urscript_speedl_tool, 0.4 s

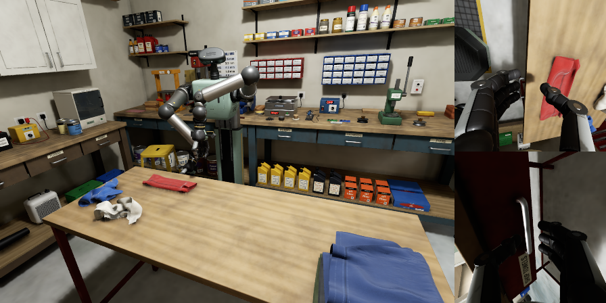R -316 718 1292, -34 58 -74, 24 81 53, 28, tips 0 -24 145, 23 22 147, 0 22 146, -23 21 147. L -181 497 1200, -9 98 -19, -41 -21 -89, 34, tips 0 26 145, 23 -25 147, 0 -25 147, -23 -25 147. Base. Camera 1463, -2 37 93, 100 5 0

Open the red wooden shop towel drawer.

speedl(in_tool([0.006, -0.008, 0.021, 0.00, 0.00, 0.00]), a=5) # right
rq_move(212) # right
set_thumb([0.000, 0.016, -0.003]) # right
set_index([0.000, -0.012, -0.001]) # right
set_middle([0.000, -0.009, -0.001]) # right
set_ring([0.000, -0.012, -0.001]) # right
speedl(in_tool([0.000, 0.000, 0.000, 0.00, 0.00, 0.00]), a=5) # left
rq_move(187) # left
set_thumb([0.000, 0.000, 0.000]) # left
set_index([0.000, 0.000, 0.000]) # left
set_middle([0.000, 0.000, 0.000]) # left
set_ring([0.000, 0.000, 0.000]) # left
set_base([0.000, 0.000, 0.000])
